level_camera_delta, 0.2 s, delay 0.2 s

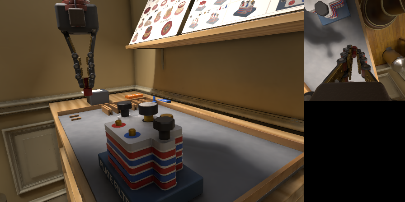R -174 48 482, 0 100 1, -96 0 -28, 10. Camera 252, -1 23 97, 100 4 0

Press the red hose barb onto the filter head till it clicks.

R562496417499517500497
